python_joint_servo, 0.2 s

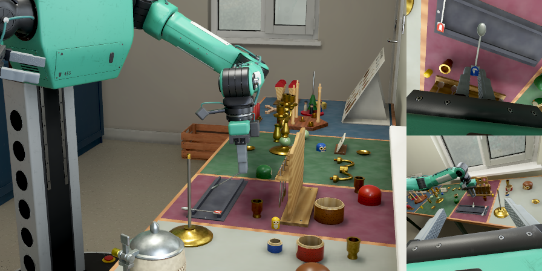R joints -5 24 50 142 -77 89 -19, 369 -326 364, 62 76 -23, 75 -65 -12, 110. L joints 59 21 -68 89 56 -96 93, 618 70 99, 9 2 -100, -55 84 -4, 15. Torso joints 612. Camera 1446 -1033 566, -63 73 -27, 76 65 -1
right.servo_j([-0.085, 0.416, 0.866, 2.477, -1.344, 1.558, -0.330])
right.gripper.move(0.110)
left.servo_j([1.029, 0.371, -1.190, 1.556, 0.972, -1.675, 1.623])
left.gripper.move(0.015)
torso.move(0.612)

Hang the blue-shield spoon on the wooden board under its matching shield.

left.servo_j([1.053, 0.401, -1.241, 1.625, 0.852, -1.678, 1.643])
left.gripper.move(0.009)
